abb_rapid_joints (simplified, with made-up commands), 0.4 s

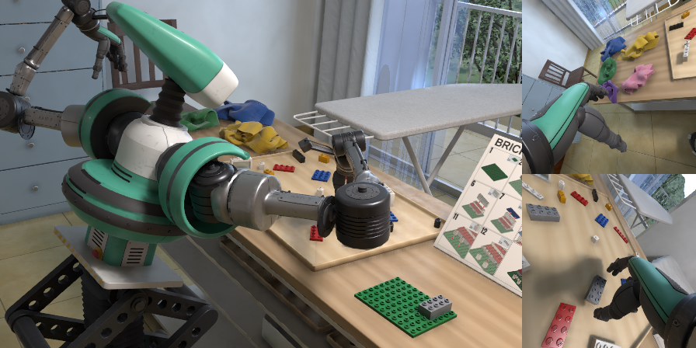R joints 121 68 -97 124 84 -57 23, 515 -157 63, -1 -1 -100, 81 59 -1, 80, tips 15 -1 124, 24 94 125, 7 94 125, -10 41 66, -21 39 60. L joints 115 133 -33 124 111 -109 21, 197 471 289, -2 0 -100, -90 -43 2, 96, tips 15 12 123, 21 -106 124, 4 -106 125, -13 -107 122, -28 -104 102. Torso joints 118. Base. Camera -512 -1130 719, 57 72 -39, 80 -60 5
T_ROB_R: MoveAbsJ [121.2,68.3,-97.3,123.6,83.8,-57.3,22.6], v10, fine, tool0;
T_ROB_R: g_MoveTo 80.4;
T_ROB_R: Set_thumb [15.1,-0.9,124.1];
T_ROB_R: Set_index [23.7,94.5,125.3];
T_ROB_R: Set_middle [6.7,94.4,125.0];
T_ROB_R: Set_ring [-9.7,40.6,66.3];
T_ROB_R: Set_little [-21.1,39.3,59.5];
T_ROB_L: MoveAbsJ [115.1,132.7,-33.4,123.8,110.6,-109.3,21.2], v10, fine, tool0;
T_ROB_L: g_MoveTo 96.0;
T_ROB_L: Set_thumb [15.1,12.0,123.1];
T_ROB_L: Set_index [21.1,-105.7,124.2];
T_ROB_L: Set_middle [4.0,-106.2,125.3];
T_ROB_L: Set_ring [-12.5,-106.9,121.6];
T_ROB_L: Set_little [-28.1,-104.4,102.2];
Set_torso [117.7];
Set_base [0.0,0.0,0.0];

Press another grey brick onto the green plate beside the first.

T_ROB_R: MoveAbsJ [120.1,67.6,-97.7,123.6,82.3,-55.9,23.1], v30, fine, tool0;
T_ROB_R: g_MoveTo 80.2;
T_ROB_R: Set_thumb [15.3,-1.5,124.2];
T_ROB_R: Set_index [23.6,94.8,125.2];
T_ROB_R: Set_middle [6.7,94.3,125.1];
T_ROB_R: Set_ring [-9.7,40.0,65.6];
T_ROB_R: Set_little [-21.7,39.4,59.0];
